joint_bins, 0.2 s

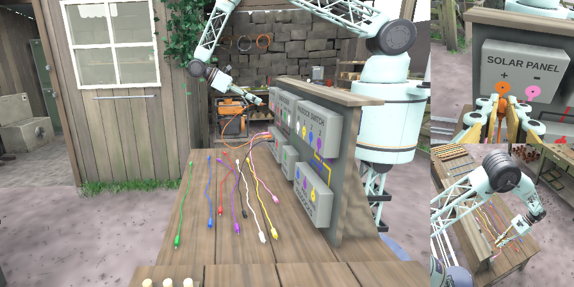R joints 8 58 93 -7 88 -4, 571 -115 300, -87 1 -50, 1 100 0, 13. Torso joints 331. Camera 757 1141 494, 2 -95 -32, -100 -1 -4

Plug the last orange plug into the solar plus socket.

128 128 129 128 127 128 0 128
